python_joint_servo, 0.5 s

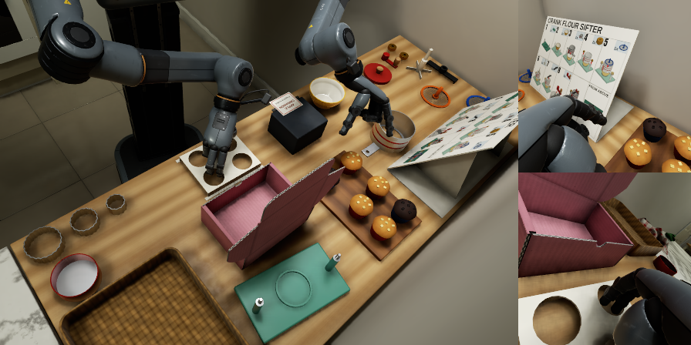R joints 75 19 -101 103 47 -100 149, 471 40 26, 4 -3 -100, 75 -66 5, 72, tips 17 3 124, 28 91 125, 6 91 125, -13 40 67. L joints 20 74 -37 119 23 -78 141, 598 358 165, 54 -20 -82, -26 -96 7, 71, tips 17 13 122, 29 -105 124, 6 -43 75, -13 -40 67. Torso joints 728. Base. Camera 987 -207 819, -46 33 -82, 42 90 13
right.servo_j([1.317, 0.336, -1.763, 1.793, 0.826, -1.737, 2.594])
right.gripper.move(0.072)
right.move_thumb(0.017, 0.003, 0.124)
right.move_index(0.028, 0.091, 0.125)
right.move_middle(0.006, 0.091, 0.125)
right.move_ring(-0.013, 0.040, 0.067)
left.servo_j([0.355, 1.285, -0.649, 2.085, 0.396, -1.357, 2.459])
left.gripper.move(0.071)
left.move_thumb(0.017, 0.013, 0.122)
left.move_index(0.029, -0.105, 0.124)
left.move_middle(0.006, -0.043, 0.075)
left.move_ring(-0.013, -0.040, 0.067)
torso.move(0.728)
base.move(0.000, 0.000, 0.000)

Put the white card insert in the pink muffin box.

right.servo_j([1.312, 0.333, -1.768, 1.788, 0.820, -1.732, 2.596])
right.gripper.move(0.051)
right.move_thumb(0.017, 0.015, 0.124)
right.move_index(0.027, 0.079, 0.125)
right.move_middle(0.006, 0.079, 0.125)
right.move_ring(-0.013, 0.040, 0.066)
left.move_index(0.029, -0.105, 0.123)
left.move_ring(-0.013, -0.041, 0.066)
